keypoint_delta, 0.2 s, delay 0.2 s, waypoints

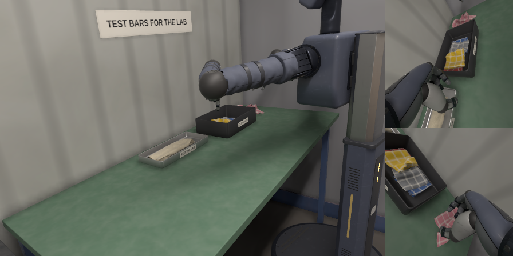R 380 340 1721, -2 100 4, -96 -3 29, 24, tips 15 20 124, 15 74 126, 6 44 74, -10 40 66, -21 39 60. L 92 327 1294, 0 100 0, -2 0 -100, 20, tips 15 -23 124, 15 -72 126, 7 -43 74, -10 -41 66, -22 -39 60. Base. Camera 530, -3 31 95, 100 9 0

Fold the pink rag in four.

R548520532495499488513501504t500500500i500500500m500500500l500500500 L499500500500500505501500496t500501501i500501500m500500500r500500500l500500500 B500500499
